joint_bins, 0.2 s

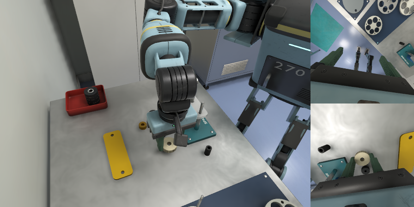R joints 129 38 -99 88 -83 86 -10, 573 -216 30, 0 0 -100, 86 -50 0, 42. L joints 151 30 -96 95 -62 98 -115, 483 130 216, 0 0 -100, 0 -100 0, 110. Torso joints 364. Base. Camera 837 -53 491, -55 -44 -71, -63 77 1

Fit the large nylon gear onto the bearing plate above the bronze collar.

137 129 133 129 134 139 129 75 128 128 128 128 128 128 128 255 128 128 128 128
